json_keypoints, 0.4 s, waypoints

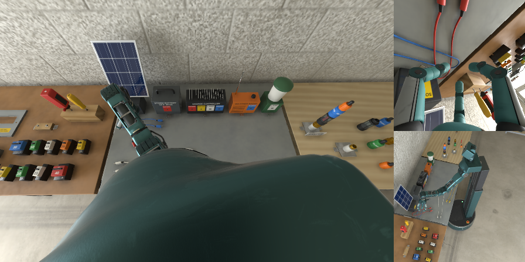R 590 162 87, 22 50 -84, 13 84 54, 44, tips 0 -31 153, 26 15 153, -26 15 153. Base. Head -25 64. Camera 87 -26 752, 39 -18 -90, -42 -91 0
{"arm": {"points": [564.6, 101.9, 187.0, 586.4, 135.6, 69.4, 594.5, 189.2, 103.8], "thumb": [0.0, -30.6, 152.7], "index": [26.3, 15.2, 152.8], "middle": [-26.2, 15.1, 152.8]}, "base": [0.0, 0.0, 0.000], "head": [-0.437, 1.120]}

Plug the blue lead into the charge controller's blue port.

{"arm": {"points": [583.6, 51.8, 201.4, 601.1, 30.0, 80.3, 597.3, 94.3, 85.5], "thumb": [0.0, -30.6, 153.1], "index": [26.9, 14.9, 152.9], "middle": [-26.8, 14.9, 152.9]}}
